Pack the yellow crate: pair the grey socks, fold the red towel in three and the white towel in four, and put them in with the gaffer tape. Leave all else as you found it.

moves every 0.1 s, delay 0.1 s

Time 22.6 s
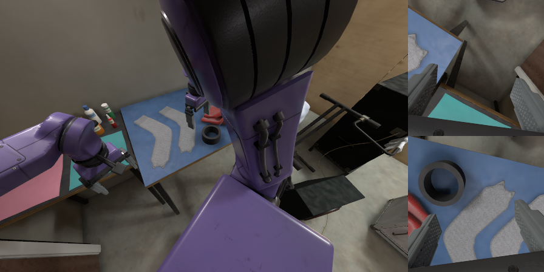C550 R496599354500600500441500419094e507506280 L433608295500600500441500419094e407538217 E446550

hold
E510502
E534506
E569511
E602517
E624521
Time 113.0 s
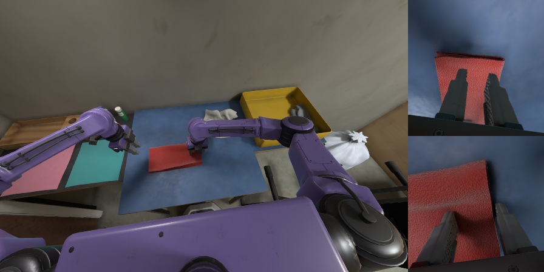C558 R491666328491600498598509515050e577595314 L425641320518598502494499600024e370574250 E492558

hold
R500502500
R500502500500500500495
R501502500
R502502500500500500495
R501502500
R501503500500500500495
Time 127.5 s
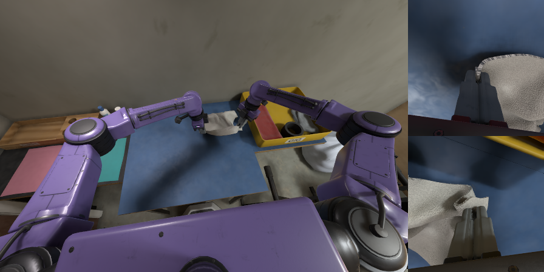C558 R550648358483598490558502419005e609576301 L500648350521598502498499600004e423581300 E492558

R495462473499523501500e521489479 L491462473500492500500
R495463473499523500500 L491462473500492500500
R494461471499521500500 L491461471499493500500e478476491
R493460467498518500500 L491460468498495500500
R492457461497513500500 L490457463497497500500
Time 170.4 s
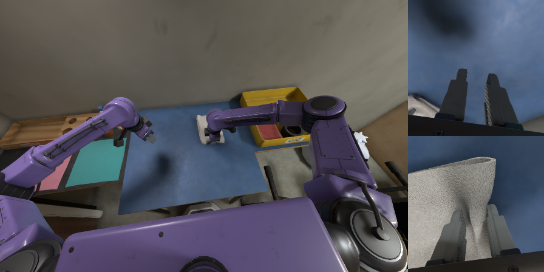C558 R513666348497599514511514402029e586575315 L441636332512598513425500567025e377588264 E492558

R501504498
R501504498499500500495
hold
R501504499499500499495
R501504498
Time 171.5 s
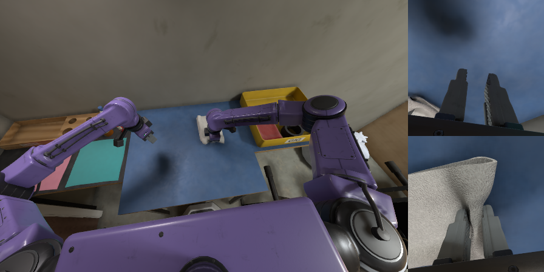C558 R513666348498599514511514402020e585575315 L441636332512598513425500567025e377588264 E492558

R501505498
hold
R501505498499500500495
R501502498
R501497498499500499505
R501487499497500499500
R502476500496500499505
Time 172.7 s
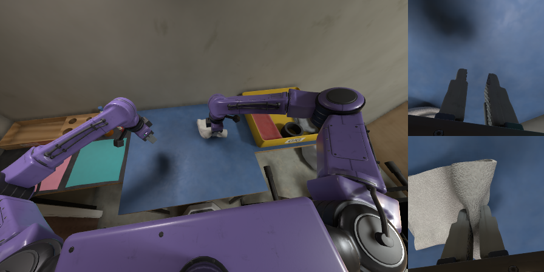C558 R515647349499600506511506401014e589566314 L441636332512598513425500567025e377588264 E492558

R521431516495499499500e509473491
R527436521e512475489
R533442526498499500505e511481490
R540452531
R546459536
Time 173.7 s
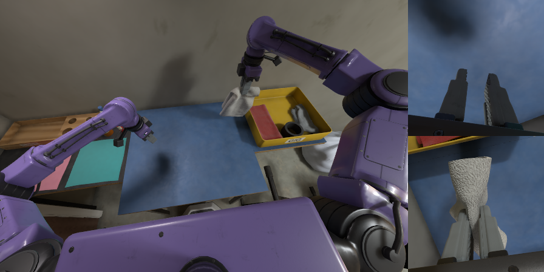C558 R547602375500600499513499401014e597552307 L441636332512598513425500567025e377588264 E492558

R558493545510500497500e502508501
R559497546512500497500
R559500546514500497500
R557503545516500497500
R554506543517500495500
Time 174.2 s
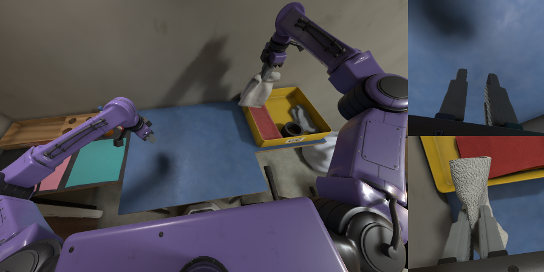C558 R573598395502599513514512402014e596555308 L441636332512598513425500567025e377588263 E492558

R550511540519500494500
R546514537521500493505
R544518535523500492500e519517492
R542519534524500492500
R541521533524500491500
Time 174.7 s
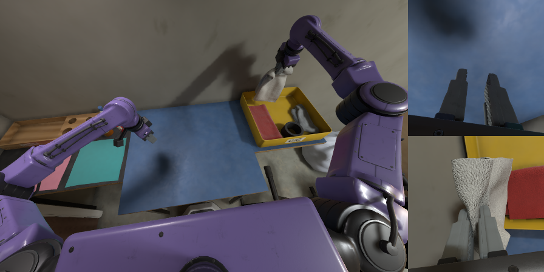C558 R596603412510591539516537409013e599560307 L441636332512598513425500567025e377588263 E492558

R540522532523501492500
R536524526519500493505
R532526518514500494500
R525531503506500497500
R519536489497500500500
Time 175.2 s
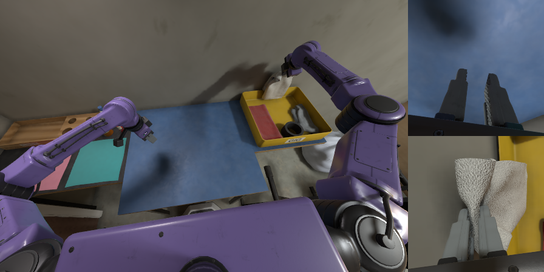C558 R613614425520574564521560423013e603567306 L441636332512598513425500567025e377588263 E492558

R513541475488500503500e508513495
R509545465482500504500e507513495
R506547458479501505500e507511496
R506549454477501506500e506512494
R506550452477500507500
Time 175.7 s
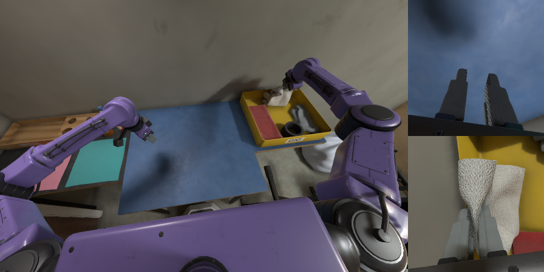C558 R620632414518584551519548414013e607573303 L441636332512598513425500567025e377588264 E492558

R507550451478500507500
R506546453480500506500
R506541456481500505500
R505534463484500505505
R504526471488500504500
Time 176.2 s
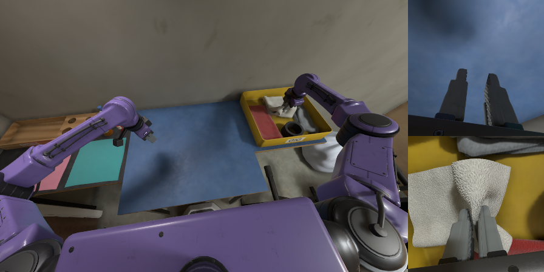C558 R623653393509597521515520403012e609577301 L441635332512598513425500567025e377588264 E492558

R502518479492500503500
R502512485494500502500
hold
hold
R500502499
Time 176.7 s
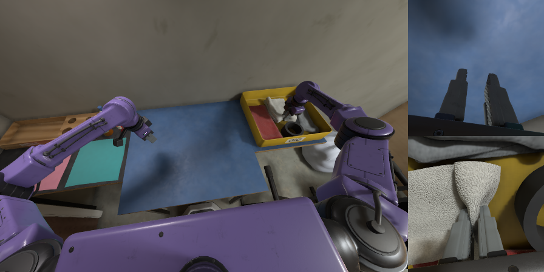C558 R624661384504599509514509401012e610580300 L441635332512598513425500567025e377588264 E492558

hold
hold
R500500499499500499532
R500497498
R500489495
R501477493500500500500
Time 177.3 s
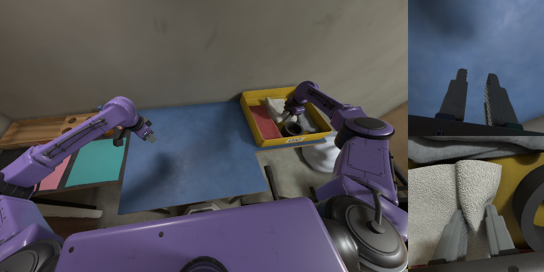C558 R624661384505600508514508401043e610580300 L441635332512598513425500567025e377588264 E492558

R502462488
R503450484500501501500e523482475
R506442481499502502500
R511439480498504503500
R517440478496506505500
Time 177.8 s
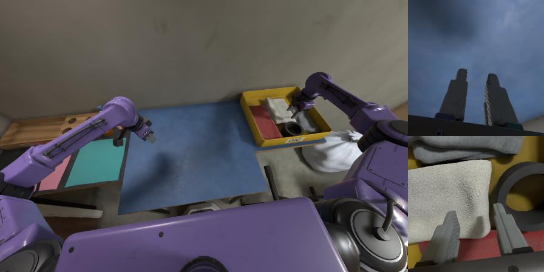C558 R625644378504600509513508401044e619573291 L441635332512598513425500567025e377588264 E492558

R521442477495508507500
R523448478494509508500
R522455481494509508500
R517467485495507506500
R511477490497505504500
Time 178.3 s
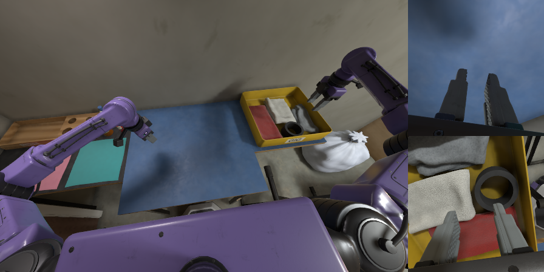C558 R634619369495600502501502400044e623566285 L441635332512598513425500567025e377588264 E492558

R506488495
hold
hold
hold
hold
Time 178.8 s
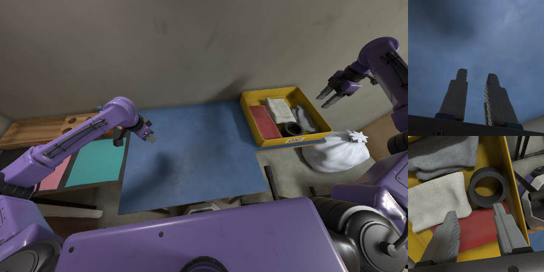C558 R637613366492600500497500400044e623565284 L441635332512598513425500567025e377588264 E492558

hold
hold
hold
hold
hold
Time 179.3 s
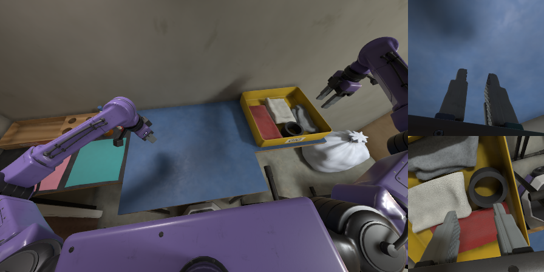C558 R637613366492600500497500400044e623565284 L441635332512598513425500567025e377588264 E492558

hold
hold
hold
hold
hold
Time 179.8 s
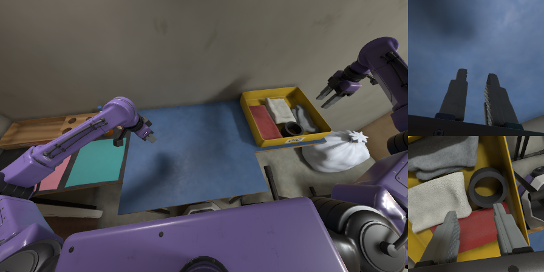C558 R637613366492600500497500400044e623565284 L441635332512598513425500567025e377588264 E492558

done
